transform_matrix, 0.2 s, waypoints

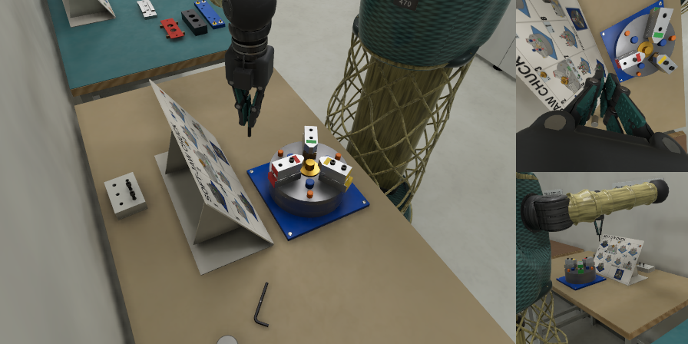R 715 -116 315, 1 0 -100, -34 94 -1, 6. Base. Camera 1197 246 832, -53 -37 -76, -58 81 1
matrix: -0.940 -0.342 0.011 0.715 -0.342 0.940 -0.003 -0.116 -0.010 -0.006 -1.000 0.315; gripper: 0.006
base: 0.000 0.000 0.000

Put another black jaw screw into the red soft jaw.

matrix: -0.809 -0.588 0.005 0.682 -0.588 0.809 0.007 -0.077 -0.009 0.003 -1.000 0.275; gripper: 0.000
